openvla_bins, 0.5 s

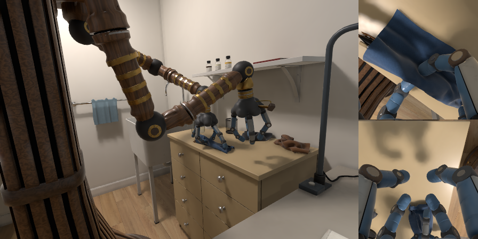R 312 77 785, 22 94 26, -94 14 30, 48, tips 0 -34 178, 34 0 179, 0 34 178, -34 0 179. L 163 132 1035, 10 97 20, 85 -19 50, 8, tips 0 14 163, 139 0 162, 1 -14 160, -139 0 161. Base. Camera 494, -7 -98 -18

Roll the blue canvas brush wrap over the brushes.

128 128 128 128 128 128 63 128 128 128 128 128 128 128 128 128 128 128 128 129 129 129 125 127 133 8 128 128 128 129 128 127 128 128 128 128 128 128 128 128 128
